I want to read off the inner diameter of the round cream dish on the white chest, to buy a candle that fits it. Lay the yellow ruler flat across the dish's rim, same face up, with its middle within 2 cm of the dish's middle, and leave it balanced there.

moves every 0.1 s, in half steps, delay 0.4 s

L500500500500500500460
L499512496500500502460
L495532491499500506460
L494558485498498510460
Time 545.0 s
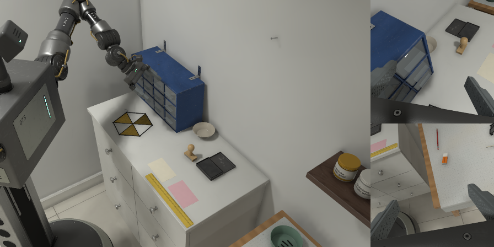C540 R451748342557566549556512418110e349698321 L470733579574565484458527413110e384653632

L492578478495498515460
L489588480495492519460
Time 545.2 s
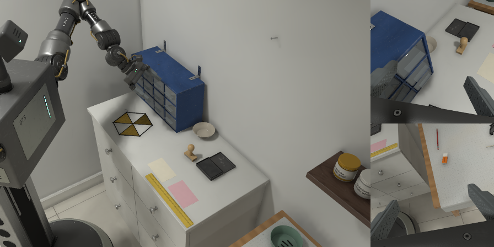C540 R451748342557566549556512418110e349698321 L470734578574565484458526413093e384654633

L489588484495484519460
L488586488495480519464
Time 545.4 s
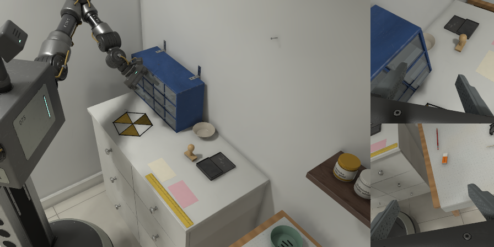C540 R451748342557566549556512418110e349698321 L469739577572568484458525413065e388659634

L491574492495478517500e517692497
L493566493495478515500e522670479
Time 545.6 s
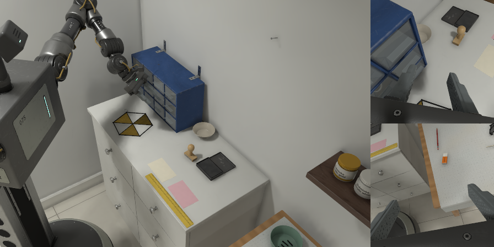C540 R451748342557566549556512418110e350698321 L468749574567572484458520411036e393668635

L494562487495480515500e536626468
L498568477495476519500e560596459
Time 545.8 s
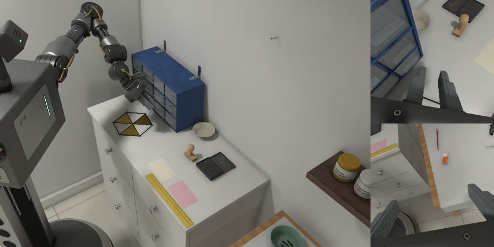C540 R451748342557566549556512418110e350698321 L467758572563576487463515408007e396684636

L503570468493470519500e576580450
L513562460491468517500e587556442
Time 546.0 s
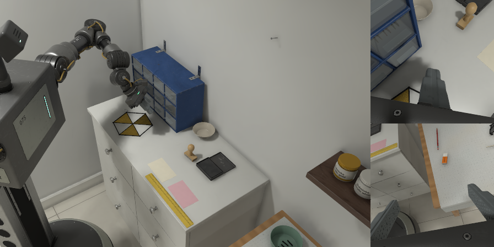C540 R451748343557566549556512418110e350698321 L466765572560580490470511405000e398703635

L522548457491468515500e599518442
L537526464496470510500e608480448
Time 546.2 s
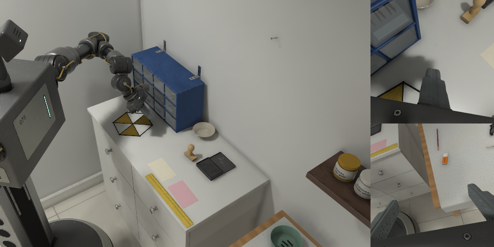C540 R451748343557566549556512418110e350698321 L465772570555583493478506403000e403713631

L547506474499472504500e604456447
L552496479500470502500e599444446
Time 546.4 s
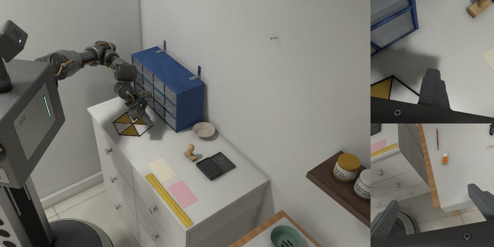C540 R451748342557566549556512418110e349698321 L467779565550586496489502401000e411720625

L562488482500466500500e598434440
L573482490500464500500e588428436
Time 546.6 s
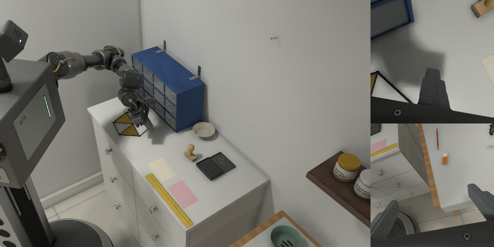C540 R451748342557566549556512418110e349698321 L470782561547588500500500400000e423718619

L578478497502462500500e573440439
L579476503502462500500e561444441
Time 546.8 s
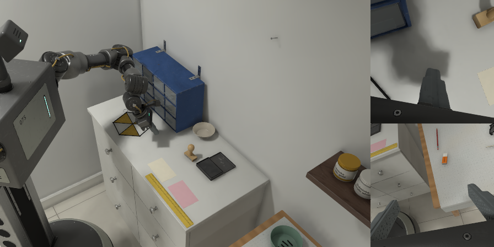C540 R451748342557566549556512418110e350698321 L476782558546588505511500401000e433713614

L580480510500462500500e550442444
L582484516500462500500e544444447
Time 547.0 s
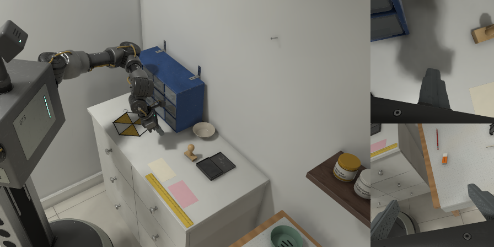C540 R451748342557566549556512418110e350698321 L484781557546588511524499403000e443705607

L587486523500462500500e540448446
L586490529500464500500e536450443
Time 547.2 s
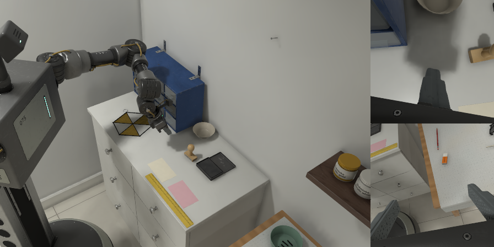C540 R451748342557566549556512418110e350698321 L492778557544588518537500407000e449699601

L580492530500468500500e532462445
L567494526500474500500e525480451
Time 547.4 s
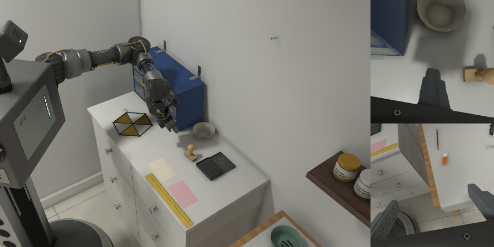C540 R451748342557566549556512418110e350698321 L501776559541588524550500413000e454693595

L551498523500482500500
L536498516500488498500
